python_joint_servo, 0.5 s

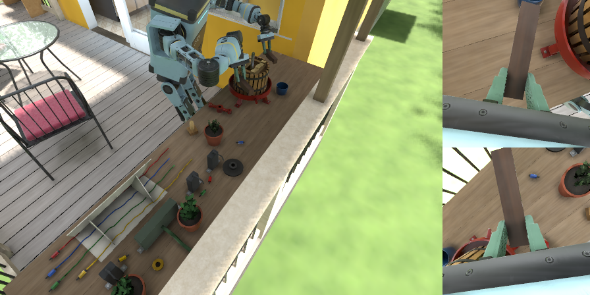R joints 100 41 -87 128 -111 109 131, 402 -208 321, 29 -31 -90, -74 -68 -1, 29. L joints 52 66 -50 99 -97 58 -28, 484 354 179, 31 -38 -87, -77 -64 0, 29. Torso joints 492. Base. Camera 601 -1367 1168, -16 60 -78, 97 26 0
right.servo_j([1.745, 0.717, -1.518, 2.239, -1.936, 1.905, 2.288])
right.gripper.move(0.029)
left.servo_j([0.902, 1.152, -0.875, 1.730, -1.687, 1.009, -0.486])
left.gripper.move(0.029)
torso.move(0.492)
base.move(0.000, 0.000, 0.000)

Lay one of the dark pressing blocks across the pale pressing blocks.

right.servo_j([1.983, 0.367, -1.725, 2.167, -1.794, 1.718, 2.366])
right.gripper.move(0.000)
left.servo_j([0.901, 1.153, -0.875, 1.730, -1.686, 1.007, -0.487])
left.gripper.move(0.000)
